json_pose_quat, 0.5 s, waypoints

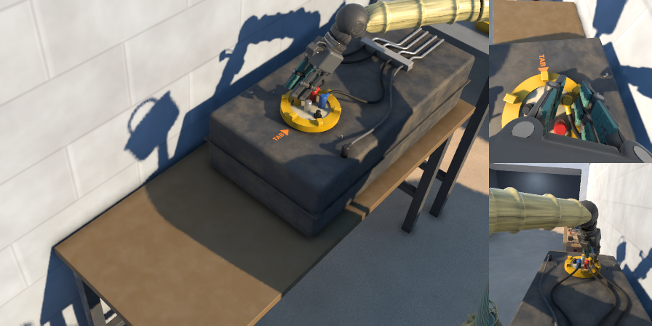R 763 -389 288, 43 38 -82, 65 -76 -1, 27. Base. Camera 503 867 1349, 20 -65 -73, -94 -35 5
{"arm": {"position": [0.763, -0.389, 0.288], "rotation": [0.108, -0.895, -0.330, -0.279], "gripper": 0.027}, "base": [0.000, 0.000, 0.000]}

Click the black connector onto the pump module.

{"arm": {"position": [0.735, -0.369, 0.324], "rotation": [0.104, -0.895, -0.331, -0.280], "gripper": 0.030}}
